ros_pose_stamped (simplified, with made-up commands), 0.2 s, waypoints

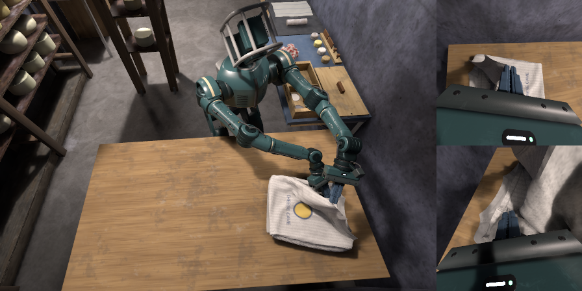R 703 64 67, 77 4 -64, 6 -100 0, 2. L 738 -28 246, 56 -50 -66, -66 -75 0, 2. Base. Camera 786 -506 1060, -48 21 -85, 45 89 -3
right_pose: {position: {x: 0.7027, y: 0.0638, z: 0.0668}, orientation: {x: -0.904, y: -0.024, z: -0.427, w: 0.013}}
right_gripper: {position: 0.0024}
left_pose: {position: {x: 0.7383, y: -0.0282, z: 0.2456}, orientation: {x: 0.852, y: -0.322, z: 0.386, w: 0.145}}
left_gripper: {position: 0.0016}
base: {forward: 0.0000, left: 0.0000, turn_left: 0.000}

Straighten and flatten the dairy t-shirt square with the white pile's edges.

right_pose: {position: {x: 0.7037, y: 0.0628, z: 0.0628}, orientation: {x: -0.904, y: -0.023, z: -0.427, w: 0.013}}
right_gripper: {position: 0.0174}
left_gripper: {position: 0.0000}
base: {forward: -0.0001, left: 0.0001, turn_left: 0.000}
